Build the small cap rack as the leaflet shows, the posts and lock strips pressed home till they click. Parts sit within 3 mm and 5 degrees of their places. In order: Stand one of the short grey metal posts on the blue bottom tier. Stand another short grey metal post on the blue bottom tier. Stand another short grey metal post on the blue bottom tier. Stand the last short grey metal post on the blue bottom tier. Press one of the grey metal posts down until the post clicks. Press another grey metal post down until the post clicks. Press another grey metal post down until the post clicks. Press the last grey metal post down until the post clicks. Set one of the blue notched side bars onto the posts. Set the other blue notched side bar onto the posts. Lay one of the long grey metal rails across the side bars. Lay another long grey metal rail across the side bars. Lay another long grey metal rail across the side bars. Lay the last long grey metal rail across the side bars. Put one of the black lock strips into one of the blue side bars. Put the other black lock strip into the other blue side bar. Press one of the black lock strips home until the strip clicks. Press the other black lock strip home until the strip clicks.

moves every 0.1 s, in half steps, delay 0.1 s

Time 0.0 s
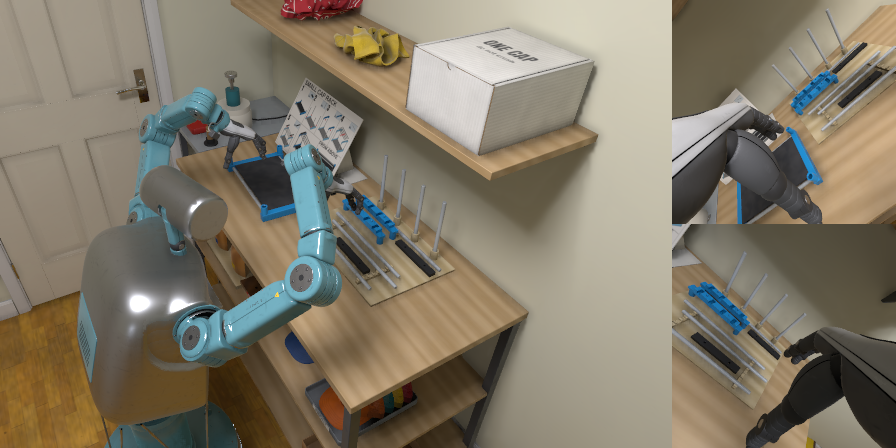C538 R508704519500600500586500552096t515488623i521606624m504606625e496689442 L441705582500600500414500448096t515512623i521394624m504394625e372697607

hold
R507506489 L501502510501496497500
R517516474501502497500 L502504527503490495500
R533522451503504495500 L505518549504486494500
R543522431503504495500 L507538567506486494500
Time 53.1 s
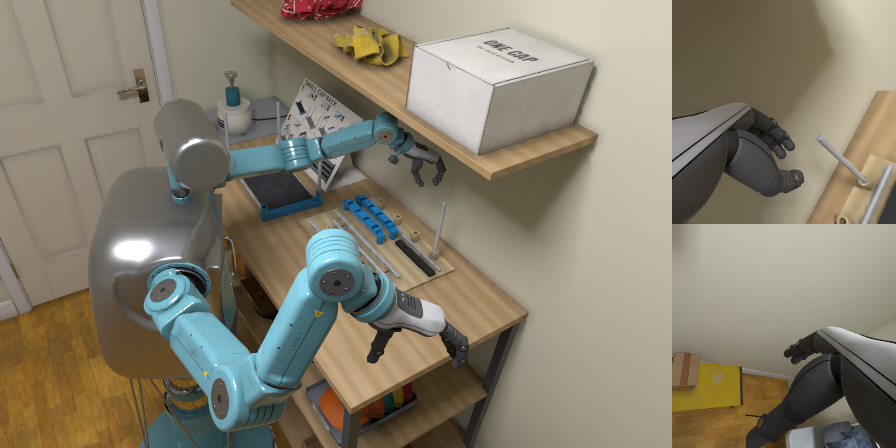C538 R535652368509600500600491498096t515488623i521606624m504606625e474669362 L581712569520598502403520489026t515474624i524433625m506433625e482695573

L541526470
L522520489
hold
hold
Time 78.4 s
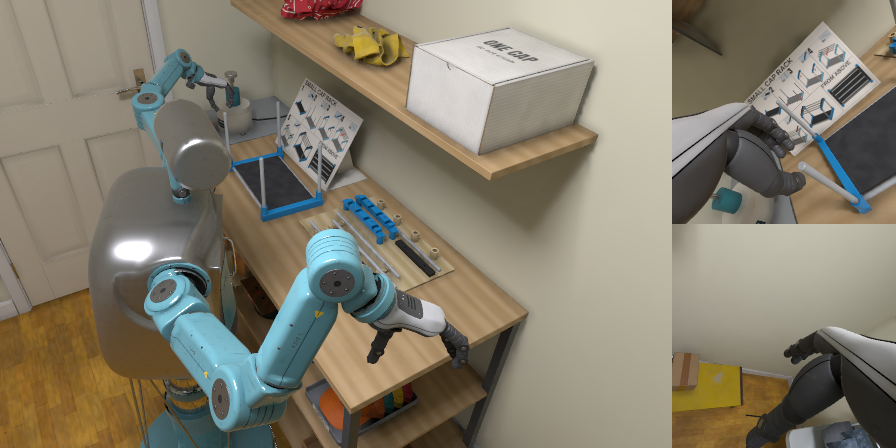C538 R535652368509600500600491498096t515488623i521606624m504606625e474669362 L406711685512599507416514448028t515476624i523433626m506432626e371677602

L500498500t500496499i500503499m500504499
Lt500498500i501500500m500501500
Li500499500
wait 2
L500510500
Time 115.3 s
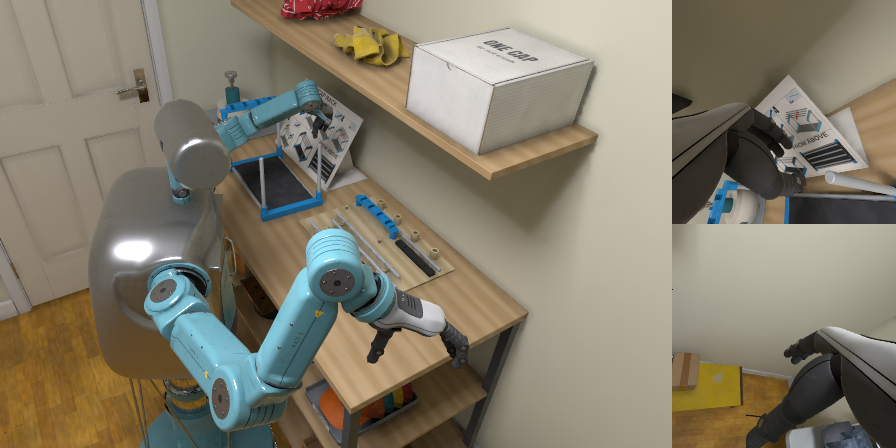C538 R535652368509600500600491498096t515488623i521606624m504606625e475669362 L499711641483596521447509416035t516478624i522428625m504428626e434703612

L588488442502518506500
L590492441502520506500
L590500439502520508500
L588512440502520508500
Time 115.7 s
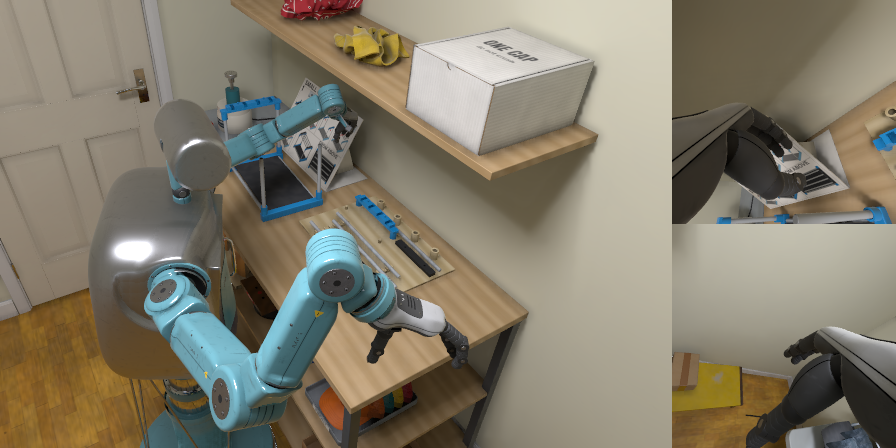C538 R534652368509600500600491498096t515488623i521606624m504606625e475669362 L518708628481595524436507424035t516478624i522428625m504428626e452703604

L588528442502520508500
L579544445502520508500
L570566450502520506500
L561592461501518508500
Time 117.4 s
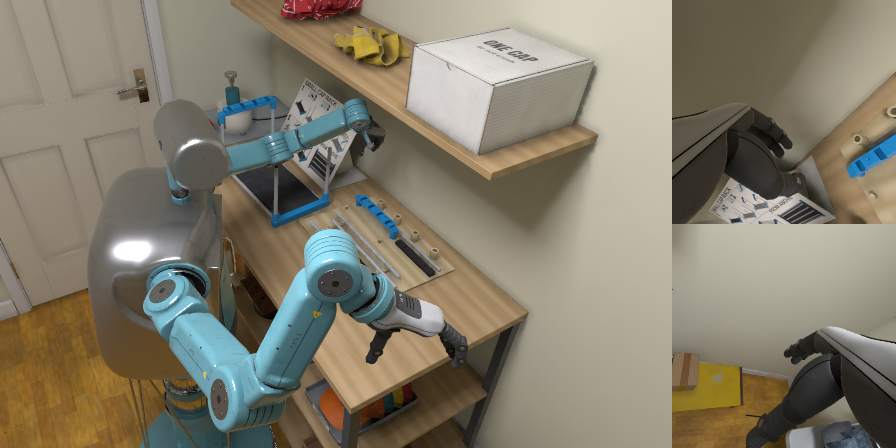C538 R534652368509600500600491498096t515488623i521606624m504606625e475669362 L534712617480593529426505433035t516478624i522428625m504428626e463703597

L500504506
L497502511
L494502515
R503500501 L492502515
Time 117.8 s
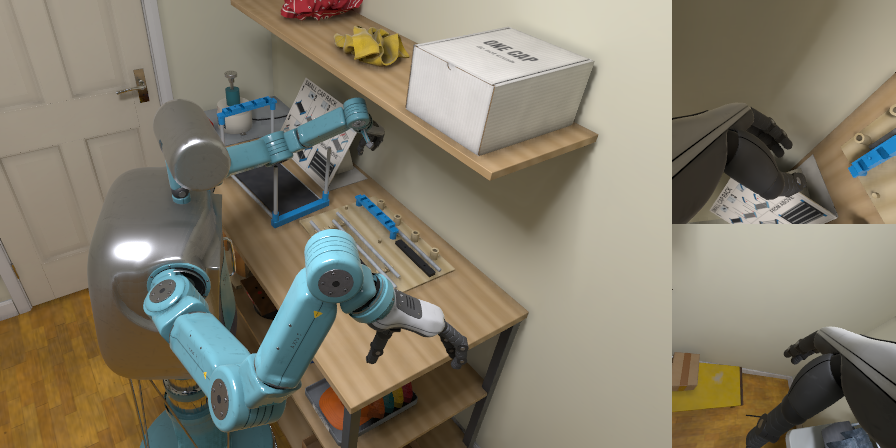C538 R534652368509600500600491498096t515488623i521606624m504606625e475669362 L533712619480593529426505433035t516478624i522428625m504428626e462703597

L494502513
L495502510
L496502508
hold
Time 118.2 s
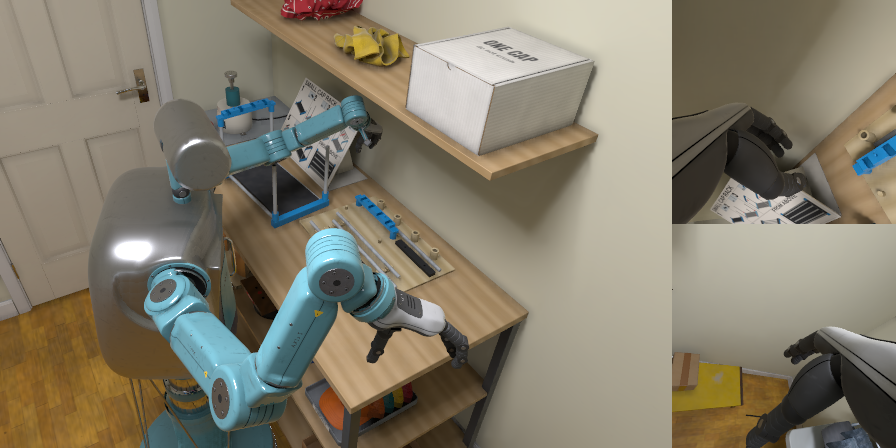C538 R534652369509600500600491498096t515488623i521606624m504606625e475669362 L531712622480593529426505433035t516478624i522428625m504428626e460703599

L500502500
hold
hold
Le494490506
Le486476515
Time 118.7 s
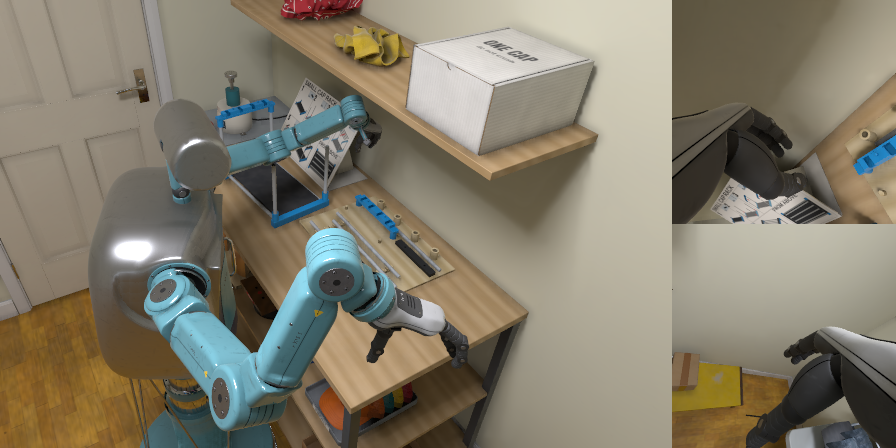C538 R534652369509600500600491498096t515488623i521606624m504606625e475669362 L531712622480593529426505433035t516478624i522428625m504428626e460703599

L500498500e482462521
Le481462519
Le482462516
Le483462514
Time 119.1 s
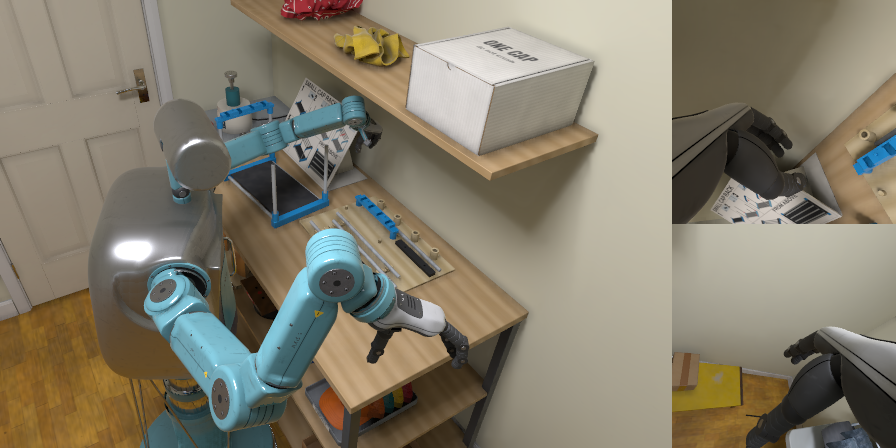C538 R534652368509600500600491498096t515488623i521606624m504606625e474669362 L531712622479593529426505433035t516478624i522428625m504428626e456694603

Le485462511
Le486464509
Le488460508
Le487460506
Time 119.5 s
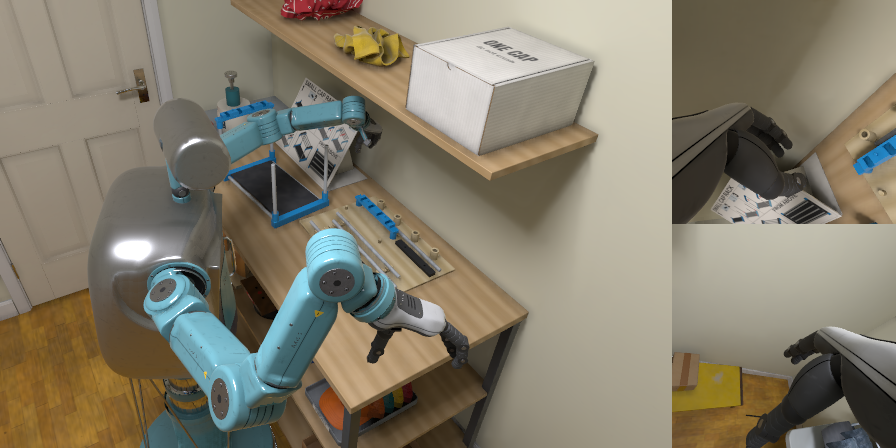C538 R534652368509600500600491498096t515488623i521606624m504606625e474669362 L531712622479593529426505433035t516478624i522428625m504428626e453686605

Le489462504
Le488460502
Le494466500
Le494464500
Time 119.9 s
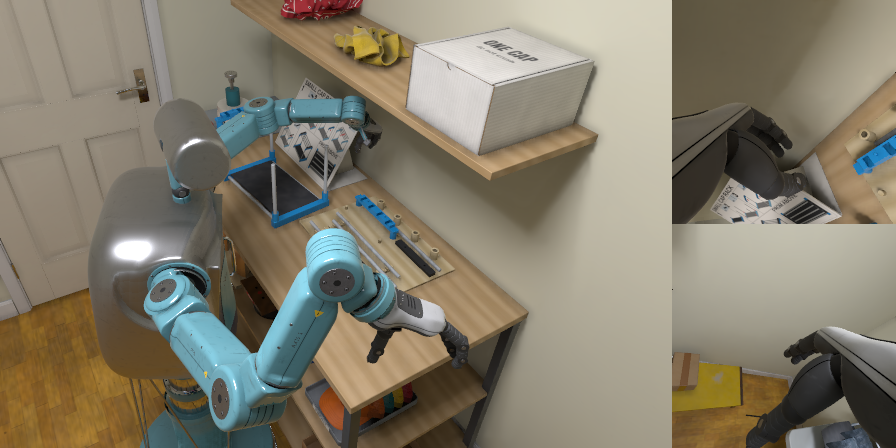C538 R534652368509600500600491498096t515488623i521606624m504606625e474669362 L531712622480593529426505433035t516478624i522428625m504428626e452678605

hold
hold
hold
hold
L493510492495504497500
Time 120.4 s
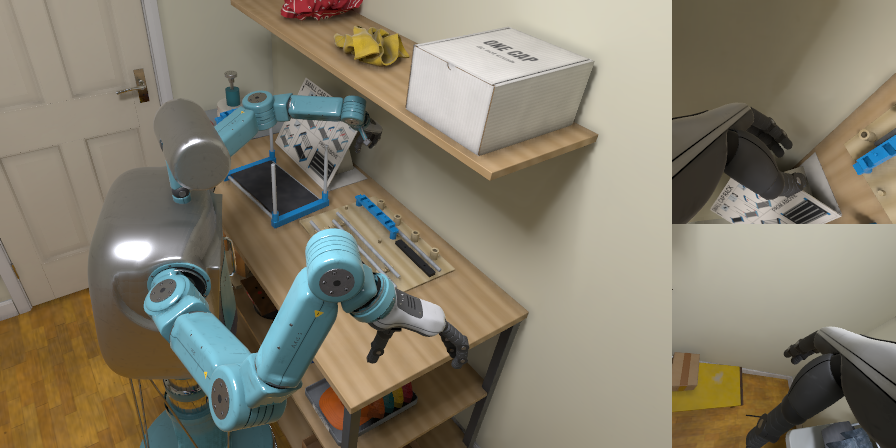C538 R534652368509600500600491498096t515488623i521606624m504606625e474669362 L531712622480593529426505433035t516478624i522428625m504428626e451675605

L486524482491508492500
L484554476489512491500
L485580473486514490500
L495600472484514490500e466530518
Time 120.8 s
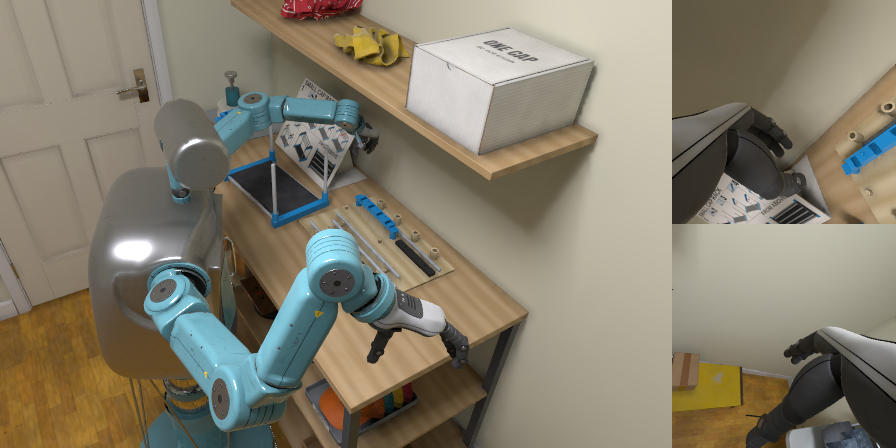C538 R534652368509600500600491498096t515488623i521606624m504606625e474669362 L529718618485596525423504437035t516478624i522428625m504428626e446678608

L506604475482512491500
L526600477482510491500
L542596482482510491500
L562586484480508492500
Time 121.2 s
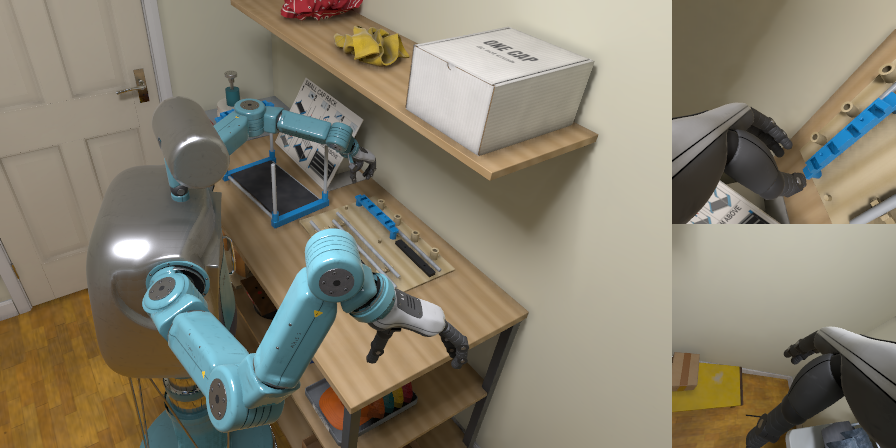C538 R534652368509600500600491498096t515488623i521606624m504606625e474669362 L532742612494599513417502444035t516478624i522428625m504428626e445687610

L568576488482508491500
L554562493485506492500
L535550497489504493500
L517528501494502496500
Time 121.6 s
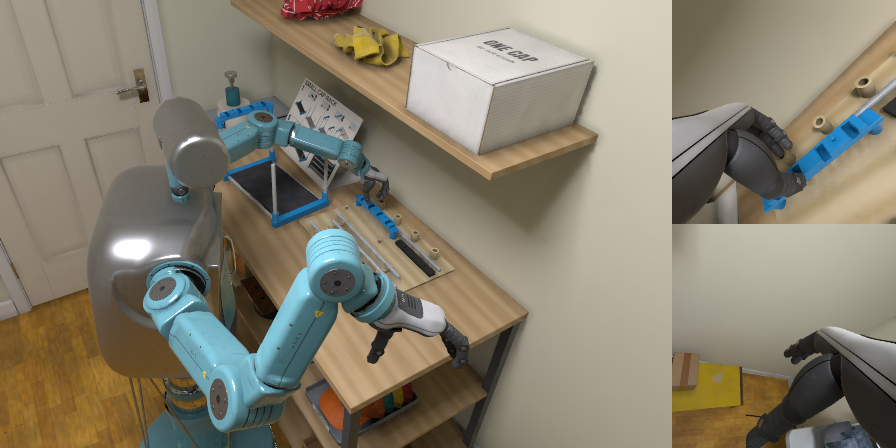C538 R535652368509600500600491498096t515488623i521606624m504606625e474669362 L544757609499600501414500448035t516478624i522428625m504428626e453694605

hold
hold
hold
L500500500
L500504500
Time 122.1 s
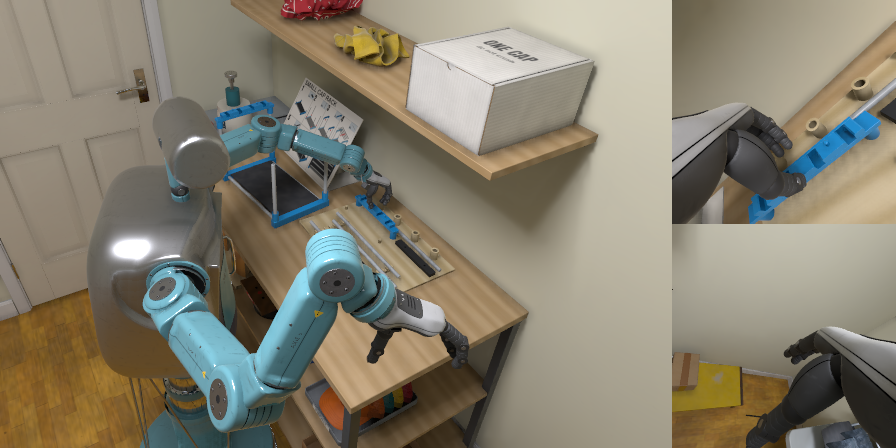C538 R534652368509600500600491498096t515488623i521606624m504606625e474669362 L546759609500600500414500449035t516478624i522428625m504428626e453694605

L500512500
L500524500
L499536498
L499538498501500502500
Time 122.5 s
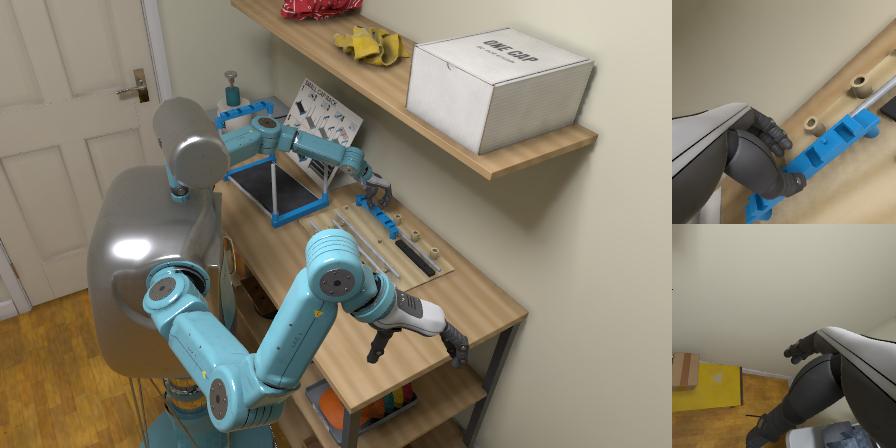C538 R534652368509600500600491498096t515488623i521606624m504606625e474669362 L546763609501600500414500449035t516478624i522428625m504428626e454697604

L500528500
L501514502
L500504500
hold
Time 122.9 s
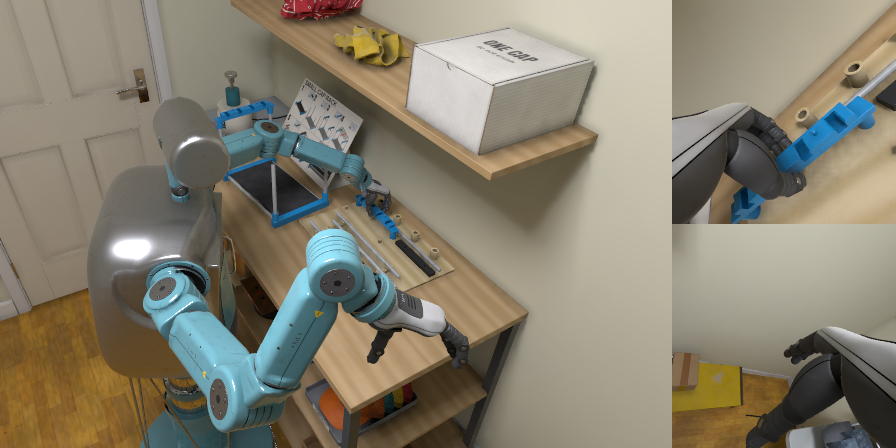C538 R534652368509600500600491498096t515488623i521606624m504606625e474669362 L545768609500600500414500449035t516478624i522428625m504428626e455698603

Lt500498500i499503500m500504500
Lt500496500i499505500m500506500
Li500505500m500506500
Lt499496500i500505500m500506500
Lt499496500i500505500m500506500
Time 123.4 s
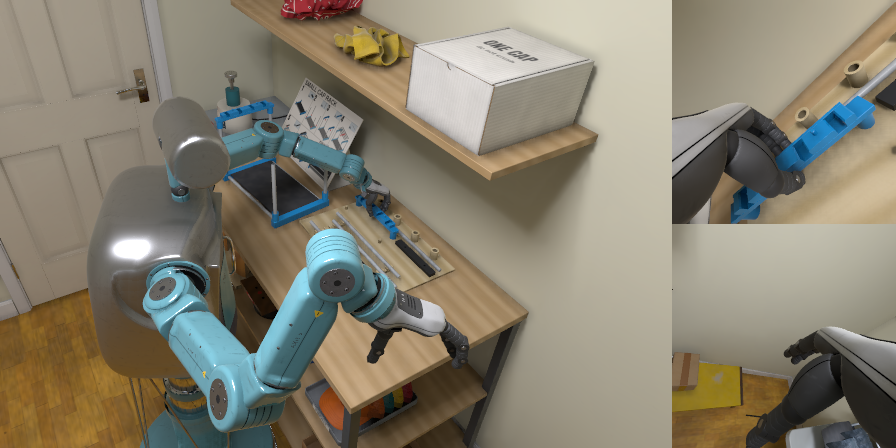C538 R535652368509600500600491498096t515488623i521606624m504606625e474669362 L545768609500600500414500449027t516475624i521432625m504433626e455698603

Li500505500m500506500
Lt500501500i500505500m500501499
Li500506500
Lt500495499i500502499m500503499
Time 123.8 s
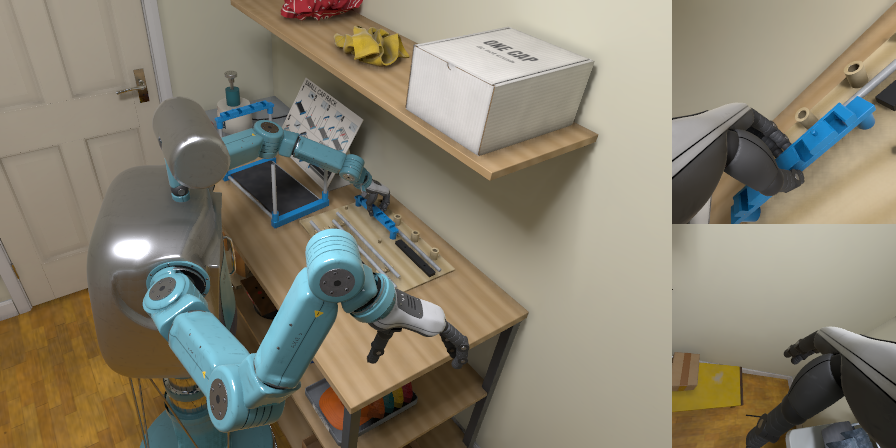C538 R534652368509600500600491498096t515488623i521606624m504606625e474669362 L545768609500600500414500449022t515475625i521438626m504438626e455698603

Lt501486497i500505498m500506499
Lt502479494i499509496m500508497
Lt502478494i499512496m500508497
Lm500509497
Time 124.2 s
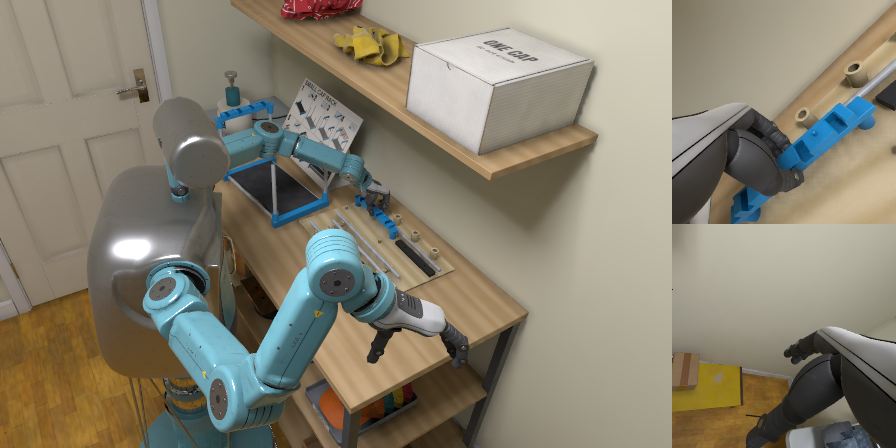C538 R535652368509600500600491498096t515488623i521606624m504606625e474669362 L545768609500600500414500449019t515473624i521439625m504439626e455698603

L500496500
L500490500t502480494
L500480500m501509496
L500476500
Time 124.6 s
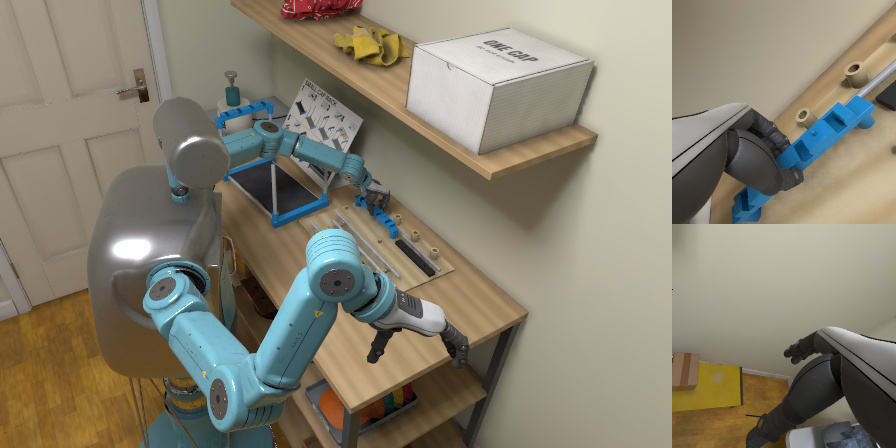C538 R535652368509600500600491498096t515488623i521606624m504606625e474669362 L545767609500600500414500449018t515472624i521439625m504439626e454698603

L500478500
L500484500
hold
L500496500
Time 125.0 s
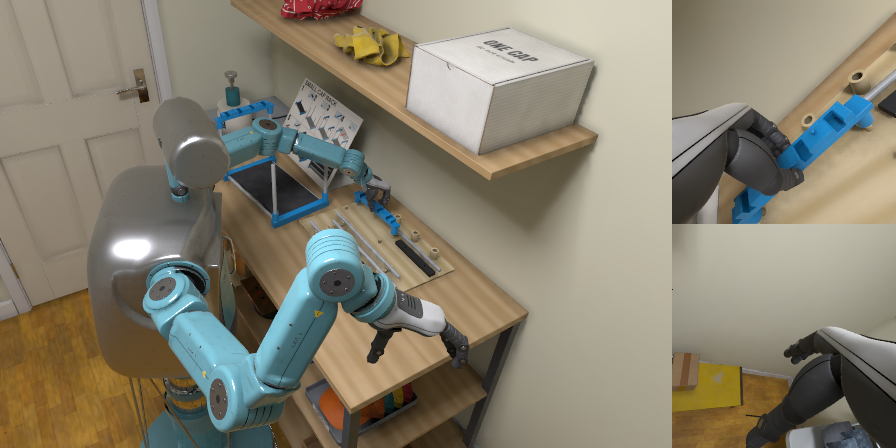C538 R535652368509600500600491498096t515488623i521606624m504606625e474669362 L545763609500600500414500449018t516472624i521439625m504439626e454696604

hold
hold
hold
L499480498500510500500
L497458499500520500500
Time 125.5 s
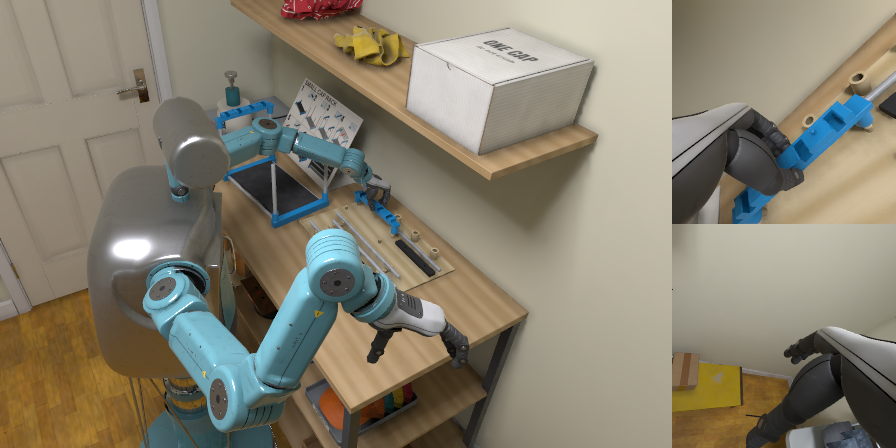C538 R535652368509600500600491498096t515488623i521606624m504606625e474669362 L545762609500600500414500449018t516472624i521439625m504439626e453696605

L491438499500528500500
L482430497500532500500
L475424494500536500500t500480494e459468522
L468426492500536500500e461468521
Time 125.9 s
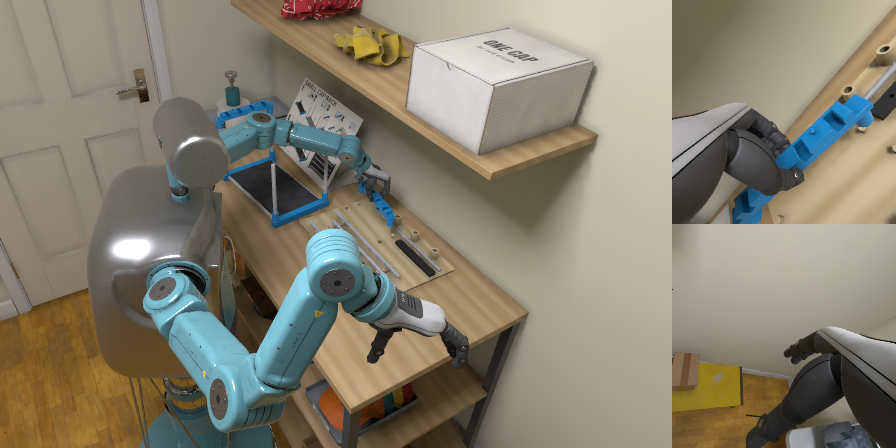C538 R535652368509600500600491498096t515488623i521606624m504606625e474669362 L544751609500600500406500465018t516472624i521439625m504439626e449692607

L459426490500536500500
L452428488500536500500
L444428489500536500500
L435432488501536502500
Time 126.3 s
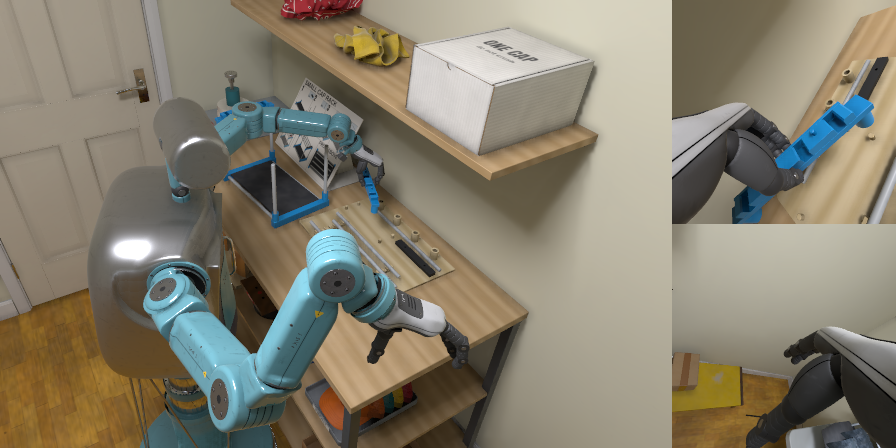C538 R535652368509600500600491498096t515488623i521606624m504606625e474669362 L535735607501600501400501491018t515472624i521439625m504439626e439687612

L428434486501538502500
L424438485501538502500
L418442489499536503500
L415446490499536503500
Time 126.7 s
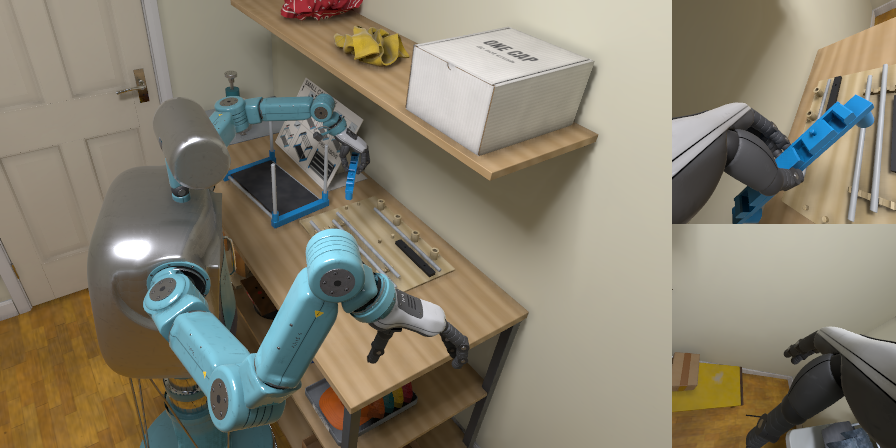C538 R535652368509600500600491498096t515488623i521606624m504606625e474669362 L519720604501600502402500521018t515472624i521439625m504439626e423684616

L413450493500536500500
L415456496500536500500
L417464504499536503500
L422468511499538503500
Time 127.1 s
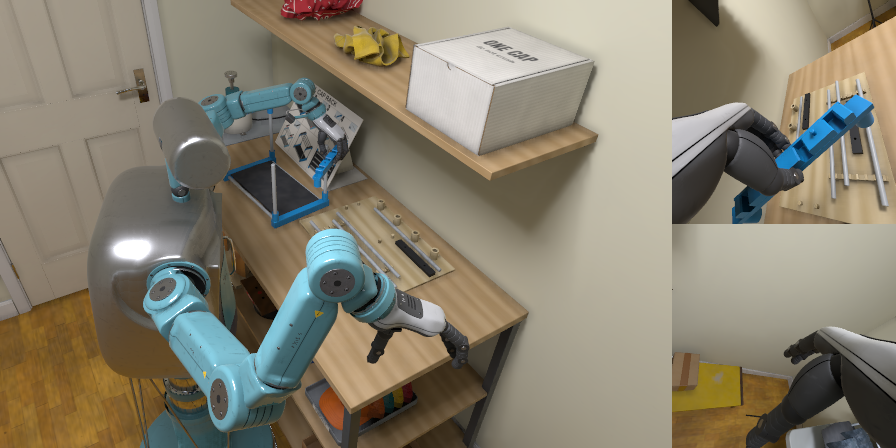C538 R534652368509600500600491498096t515488623i521606624m504606625e474669362 L503711602502600502410501543018t515472624i521439625m504439626e414684616

L429474521501538502500
L436478529500536500500
L443482540498536501500
L452488547499534503500
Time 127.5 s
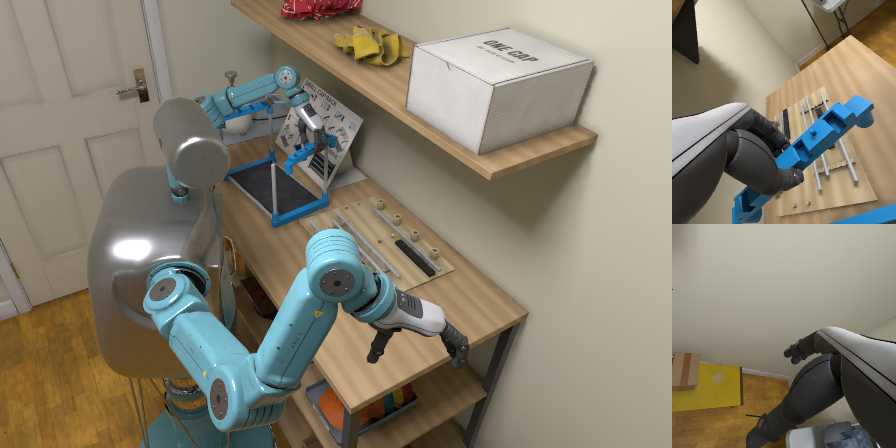C538 R534652368509600500600491498096t515488623i521606624m504606625e474669362 L486705607502600501427501568018t515472624i521439625m504439626e406685616

L467502540501528502500
L482514529501520502500
L492512515501512502500
L497506505
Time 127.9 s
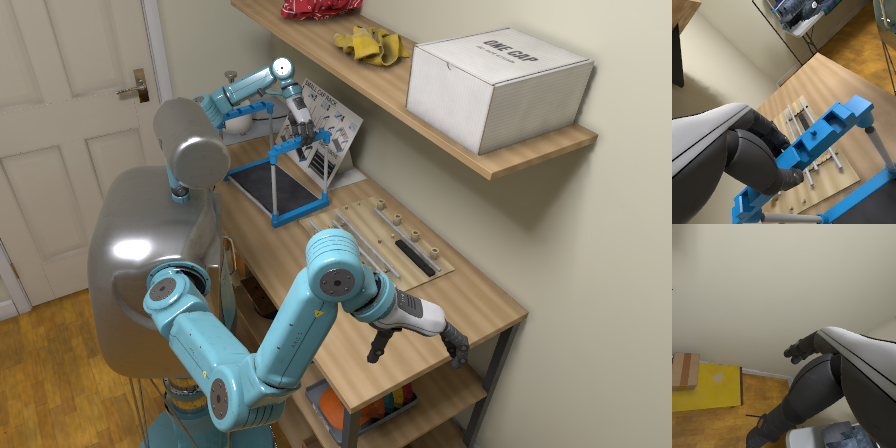C538 R535652368509600500600491498096t515488623i521606624m504606625e474669362 L480705614502600500440501580018t515472624i521439625m504439626e406685616

Lt500480494i500511496m500510495
hold
hold
L500504500
